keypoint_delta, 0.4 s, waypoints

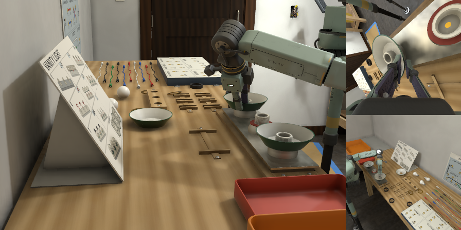R 199 321 1103, 24 82 52, -35 57 -74, 10. Base. Camera 1253, 0 31 95, 100 -1 0

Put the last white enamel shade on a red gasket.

R497494496504496505500504495 B499501500
